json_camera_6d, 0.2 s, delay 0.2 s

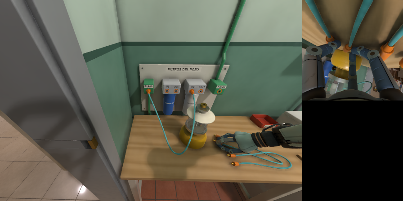R 372 238 549, -57 42 71, -55 44 -71, 21, tips 0 -39 147, 5 2 145, -10 5 147. Base. Camera 523, 0 -82 -57
{"arm": {"position": [0.372, 0.238, 0.549], "rotation": [0.613, 0.790, 0.019, -0.552, 0.445, -0.705], "gripper": 0.021, "thumb": [0.000, -0.039, 0.147], "index": [0.005, 0.002, 0.145], "middle": [-0.010, 0.005, 0.147]}, "base": [0.000, 0.000, 0.000]}

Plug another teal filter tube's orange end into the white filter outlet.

{"arm": {"position": [0.372, 0.239, 0.550], "rotation": [0.611, 0.791, 0.015, -0.553, 0.441, -0.707], "gripper": 0.021, "thumb": [0.000, -0.040, 0.151], "index": [0.004, 0.003, 0.145], "middle": [-0.010, 0.005, 0.147]}, "base": [0.000, 0.000, 0.000]}
